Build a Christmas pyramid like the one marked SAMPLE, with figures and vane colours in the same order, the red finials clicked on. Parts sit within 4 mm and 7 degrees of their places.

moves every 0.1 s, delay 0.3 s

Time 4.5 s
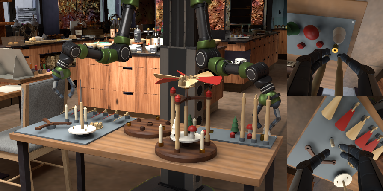C512 R397598733513599504595486529024t500479645i512520646m488520646e463551800 L627617648484598490588509454026t500522645i512479646m488479646e579553738

hold
hold
R500499502
hold
hold
R500500502
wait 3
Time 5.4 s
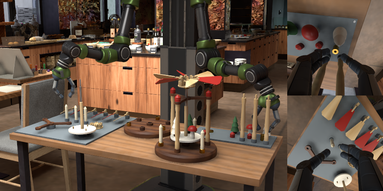C512 R397598733513599504595486529024t500479645i512520646m488520646e463551801 L626618648484598489588509454026t500522645i512479646m488479646e579553738

L500503501499500500500
L500508500499501500500
L500513500t500496499i500503500m500503500
L500515499t500499500i500499500m500499500
L500514500t500495498i500504499m500504499
L500511500t500501500i500500501m500500501
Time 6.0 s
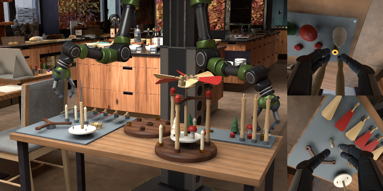C512 R397598733513599504595486529024t500479645i512520646m488520646e463551801 L626620648484598489588509453026t500522645i512479646m488479646e579553738

L500507501
Lt500502501i500499500m500499500
hold
Lt500497501i500505500m500505500
